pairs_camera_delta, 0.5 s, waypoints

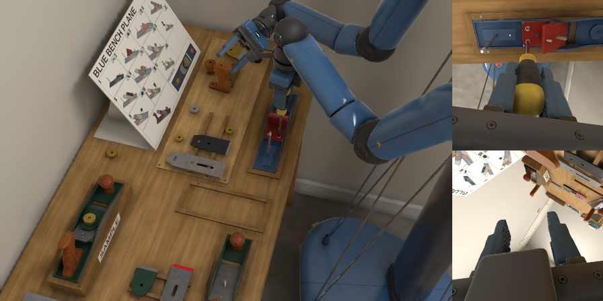R 5 -249 1567, -68 70 -22, 64 71 29, 50. L 149 -135 1472, 0 61 80, 47 -70 53, 30. Base. Camera 1269, 0 -60 -80

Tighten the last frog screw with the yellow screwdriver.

R: position x=+0 y=+0 z=+0 rotation rx=+0.0 ry=+0.0 rz=+0.0 | L: position x=-1 y=+2 z=+2 rotation rx=+0.0 ry=+8.0 rz=+10.4 grip=-29 | base forward=+0 left=+0 turn_left=+0.0
